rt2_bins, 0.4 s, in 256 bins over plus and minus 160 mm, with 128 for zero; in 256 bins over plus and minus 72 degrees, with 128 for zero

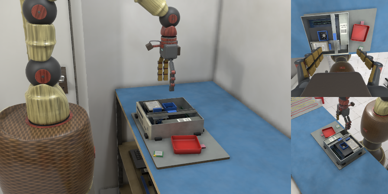R 522 24 237, 0 0 -100, 1 -100 0, 120. Camera 184 -1145 686, 19 90 -39, 98 -20 1

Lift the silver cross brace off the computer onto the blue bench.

0 153 147 78 129 127 131 134
